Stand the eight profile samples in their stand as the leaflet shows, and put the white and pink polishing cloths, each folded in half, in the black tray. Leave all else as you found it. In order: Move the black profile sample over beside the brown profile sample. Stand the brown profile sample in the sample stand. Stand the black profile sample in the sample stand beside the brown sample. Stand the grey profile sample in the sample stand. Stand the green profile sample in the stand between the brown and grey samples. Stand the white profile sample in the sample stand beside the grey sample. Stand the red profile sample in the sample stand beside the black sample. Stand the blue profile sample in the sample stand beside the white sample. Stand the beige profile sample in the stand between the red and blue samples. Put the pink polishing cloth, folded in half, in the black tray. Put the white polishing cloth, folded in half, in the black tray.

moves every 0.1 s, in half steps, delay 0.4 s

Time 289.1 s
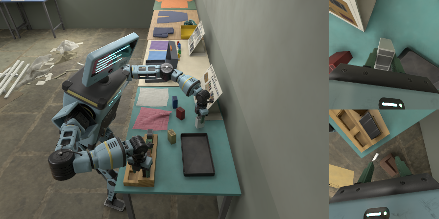C540 R468744415500600501594500465060e396681384 L558773543500600500531500405037e500698590

L402462462499550501500
L401462464501550501500e493468507
L401464464501550501500e493468501
L401466461500550500500e495472494
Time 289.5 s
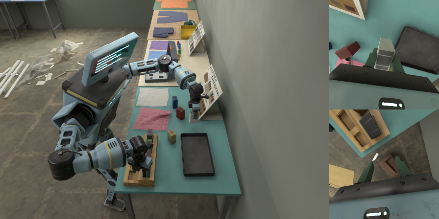C540 R468744415500600501594500465060e396681384 L543758537501600501505501400037e498686598

L401470461499550501500e496476490
L398476461500550503500
L397476459501552501500
L398480461500552500500
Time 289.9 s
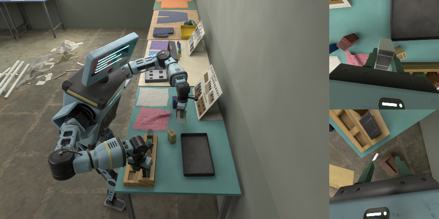C540 R468744416500600501594500465060e396681384 L522750529501600500468501405037e496680601

L398486461500552500500e500484459
L395490461500552500500e499482449
L395492461501554501500e499486443
L398494461501552501500e497488435
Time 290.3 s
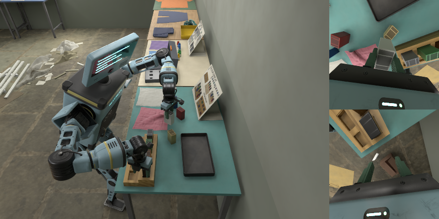C540 R468744416500600501594500465060e396681384 L500744521501600500435500424037e496675597

L397496459500552500500e494488429
L398496461499552501500
L405510465500548503500
L419526469500540500500
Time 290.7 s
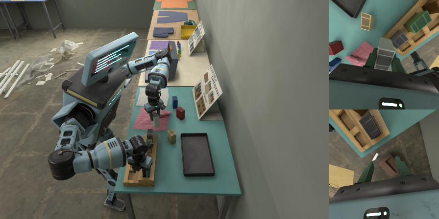C540 R468744416500600501594500465060e396681384 L477741512501600500410501456037e496671586

L453554481500524500500
L483578494e503536468
L500588500
L503584500
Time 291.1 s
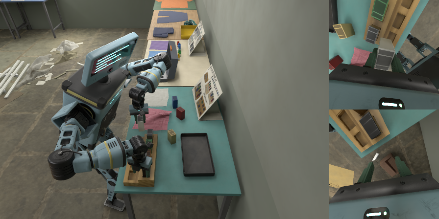C540 R468744416500600501594500465060e396680384 L455741504500600500400500494037e494670570

L501566499
L500546500
L501522501
L501506501
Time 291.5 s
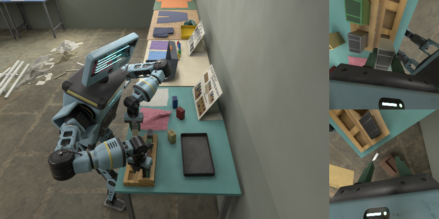C540 R468744416500600501594500465060e396681384 L448756502500600500400500504037e494678560

hold
hold
L499502501
L497506503500502500500
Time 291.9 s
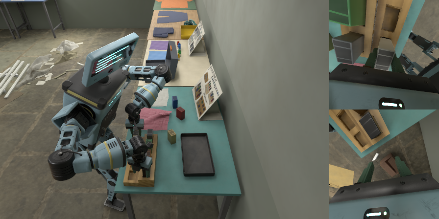C540 R468744415500600501594500465060e396681384 L448767502500600499400500504037e495684558

L498510504
L500510503
L500510500
L500510500
L500510500
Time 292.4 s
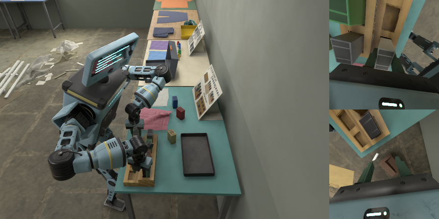C540 R468744415500600501594500465060e396681384 L448768502500600499400500504037e495685558

L500510500
L500512500
L500512500
L500510500
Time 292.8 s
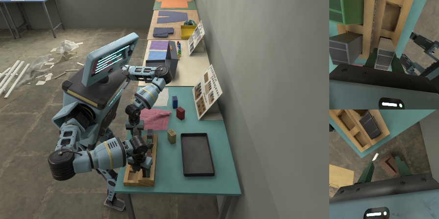C540 R468744415500600501594500465060e396681384 L448770503500600499400500505037e495686558

L500510500
L500510500
L500510500e497500494
L500508500
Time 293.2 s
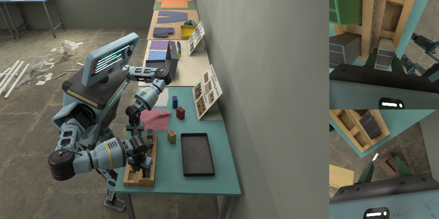C540 R468744416500600501594500465060e396681384 L448773503500600499400500505037e495688557

hold
L500500500
hold
hold
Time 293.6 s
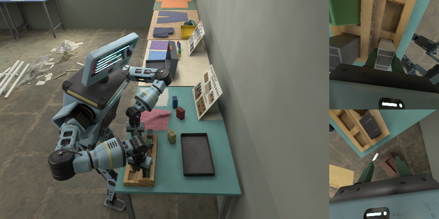C540 R468744416500600501594500465060e396681384 L448775502500600499400500505037e495689557

hold
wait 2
L500500500500500500516
hold
hold
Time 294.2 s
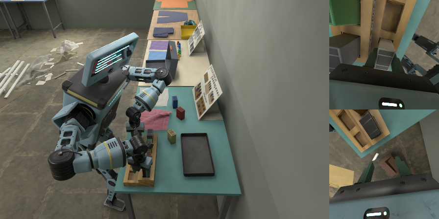C540 R468744416500600501594500465060e396681384 L448775502500600499400500505037e495689557

hold
hold
hold
L500484500
L500464500
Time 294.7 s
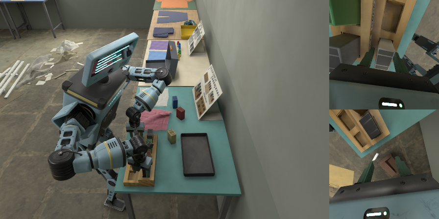C540 R468744416500600501594500465060e396681384 L448775502500600499400500505053e495689557

L501440501
L505422506
L526424525500492500500
L548442546500486500503
L567474561500482500500e512480595
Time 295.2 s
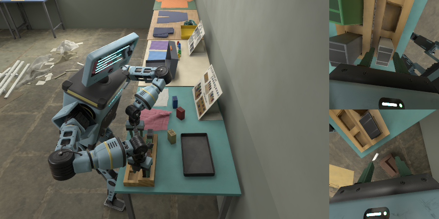C540 R468744415500600501594500465060e396681384 L448771502500600499400500505053e495687558

L575498569500480500500e510494605
L578510572501480501500e506506606
L578512572501480501503
L576512571500480500500
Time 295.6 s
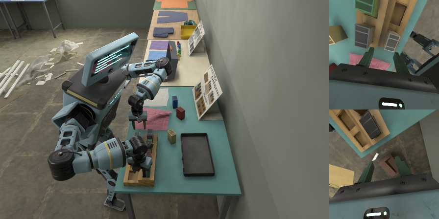C540 R468744415500600501594500465060e396681384 L456755509500600499400500498056e496678569

L578510570501478499500
L579512571501478499500e481510588
L578512572500480500503e476510583
R500500500 L576512571500480500500
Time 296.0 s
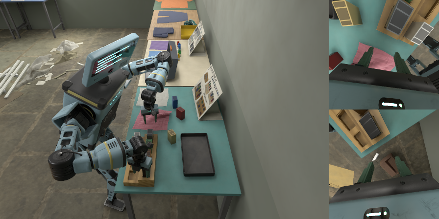C540 R468744415500600501594500465060e396681384 L473757525500600499402499483059e497679593

L578512570501480499500
L579510571501480499500
L578510572500480500503
L578512572500478500500e476510544
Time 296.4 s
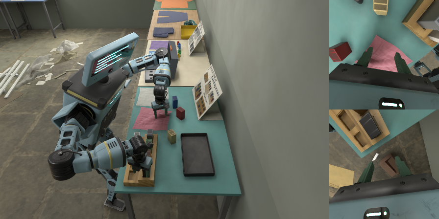C540 R468744416500600501594500465060e396681384 L490760541500600499406499467062e493681613

L576512571501478499500e480506532
L573508564501482499500
L564508558500484500500
L549508544500486500500
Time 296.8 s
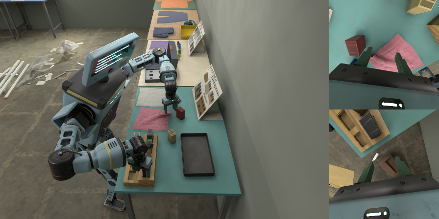C540 R468744416500600501594500465060e396681384 L507762556500600499412499453065e487686627

L533504530501490499503
L516502515
hold
hold
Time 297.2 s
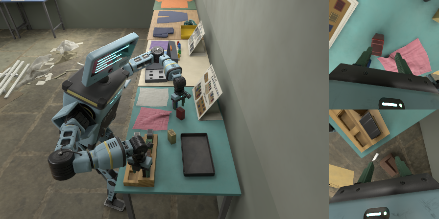C540 R468744416500600501594500465060e396681384 L521764569500600500418499442065e484688633

hold
hold
hold
L499516499500500500491
L499534499
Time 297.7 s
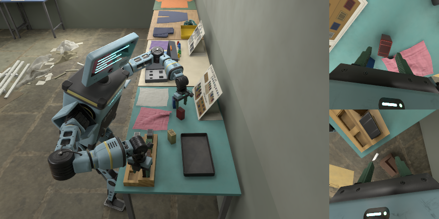C540 R468744416500600501594500465060e396681384 L526765573500600500421500439068e483689634

L500552500499498501500e506514495
L500560500e507516493
L500552500
L500538500
L501518499
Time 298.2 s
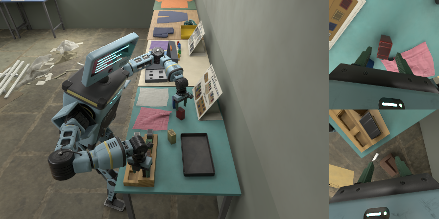C540 R468744416500600501594500465060e396681384 L525769572500600500421500439068e484690634

L500508500
hold
L500500500500500500460
L500500500500500500460
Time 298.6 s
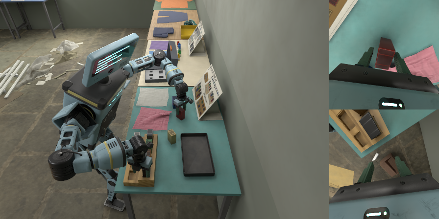C540 R468744416500600501594500465060e396681384 L525780572500600500422499438059e485694632

L500500500500500500460
L500500500500500500461
hold
hold
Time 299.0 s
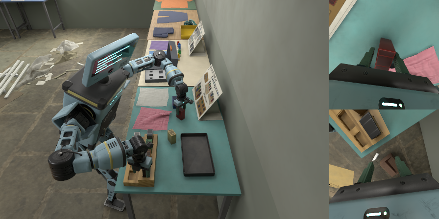C540 R468744416500600501594500465060e396681384 L525780572500600500422499438046e486694631

L500482500
L499462499
L496438490
L488422475500502500500e494468503
L474428451500510500500e506466483
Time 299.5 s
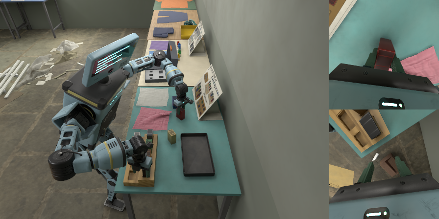C540 R468744416500600501594500465060e396681384 L525780572500600500422499438037e486694631

L463446425500518500500e518466464
L455466410500522500500e526474451
L454472403500522500500e531480439
L453476405500520500500e531482430
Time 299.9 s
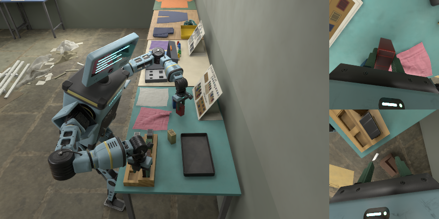C540 R468744416500600501594500465060e396681384 L524766569500600499421500439037e484690633

L454476406500520500500e528482428
L453476405500520500500e524478426
L453476405500518500500
L454474403499520499500
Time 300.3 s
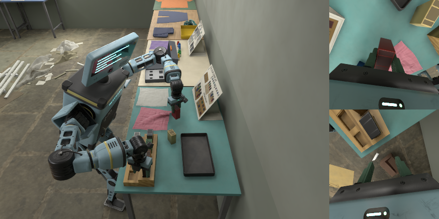C540 R468744416500600501594500465060e396681384 L514758549500600500412500453037e490684622

L453480405500520500500
L453478405500520500500e508482411
L453476405499520501500e501480407
L453474405500520500500
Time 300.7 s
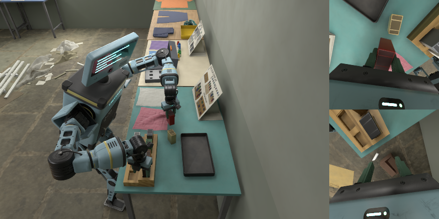C540 R468744416500600500594500465060e396681384 L505753531501600500407501464037e495679605

L454474403499520499500
L454480406499520499500
L454476406500520500500e480492407
L455478410500518500500e475494411
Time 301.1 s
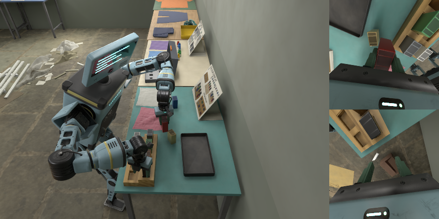C540 R468744416500600501594500465060e396681384 L494749510500600500402500479037e497676586

L461480419499516499500e473494424
L468484439497512500500
L480488461500508500500
L491496481500504500500
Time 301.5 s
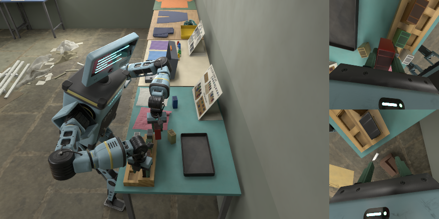C540 R468744416500600500594500465060e396681384 L483743487501600500400501496037e494675565

hold
hold
hold
hold
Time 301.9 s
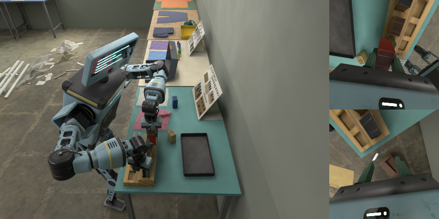C540 R468744416500600501594500465060e396681384 L477740475501600500400501504037e489674551

hold
B499497500
L500498500 B496491500
B493485500
B491480500
B489475500
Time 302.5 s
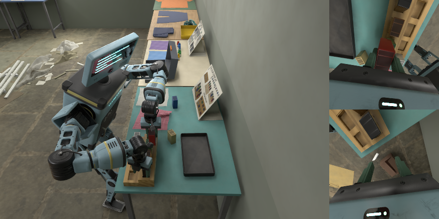C540 R468744416500600501594500465060e396681384 L477740475501600499400501504037e489674551

B487470499
B485467499
B485466500
L499500499 B484465500
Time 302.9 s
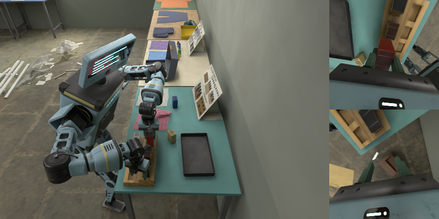C540 R464744411500600500594500465060e392681379 L472740470501600499400501504037e485674546

B484465500
B485467499
B487470499
B488473500
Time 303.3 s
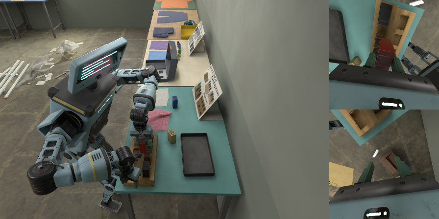C540 R453744399500600501594500465060e382681367 L462740458501600499400501504037e475674534

B490477500
B492482500
B495488500
B497494500
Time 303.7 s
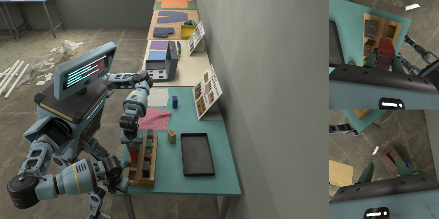C540 R444744388500600501594500465060e371681355 L453740447501600499400501505037e464674522

hold
hold
hold
hold
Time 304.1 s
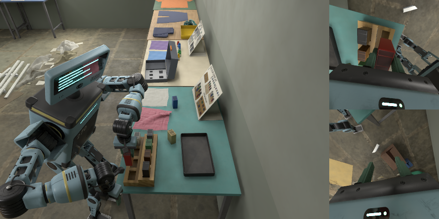C540 R437744380500600501594500465060e365681348 L446740438501600500400501505037e459674515

L499502499
L499512499
L500528497
L502550496501500501500
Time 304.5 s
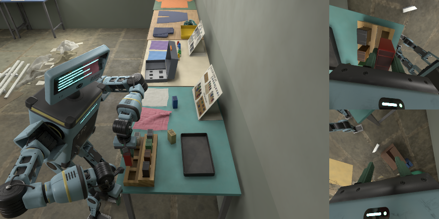C540 R437744380500600501594500465060e365681348 L446740439501600499400501505037e458674515

L500568494
L500578494e503540486
L500580497e502538487
L500568500e503534494
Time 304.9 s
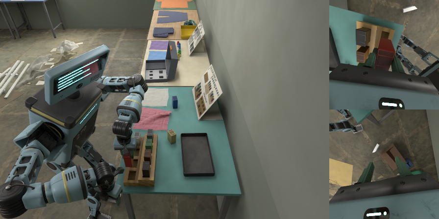C540 R437744380500600501594500465060e365681348 L446743438501600499400501505037e458676514

L499550501e502526496
L500536500e500520494
L500524500e500512497
L500514500
